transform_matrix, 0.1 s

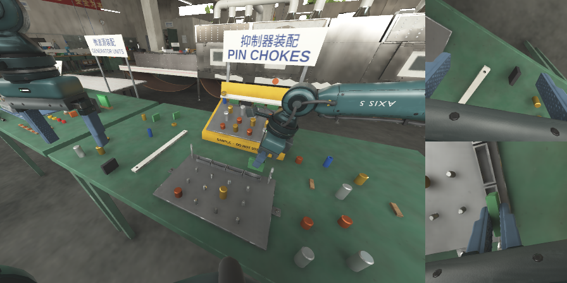R 455 -96 928, 9 24 -97, 94 -35 1, 11. L 340 327 1060, 0 0 -100, 0 100 0, 110. Base. Head 6 34. Camera 117 9 1226, 82 8 -57, 10 -99 0
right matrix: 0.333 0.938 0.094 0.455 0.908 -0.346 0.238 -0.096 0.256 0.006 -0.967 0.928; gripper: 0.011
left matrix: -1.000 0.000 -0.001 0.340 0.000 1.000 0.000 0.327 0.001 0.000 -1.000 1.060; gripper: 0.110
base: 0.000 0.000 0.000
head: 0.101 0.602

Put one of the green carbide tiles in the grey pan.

right matrix: 0.329 0.941 0.084 0.451 0.908 -0.340 0.245 -0.090 0.259 -0.005 -0.966 0.912; gripper: 0.000
head: 0.102 0.602
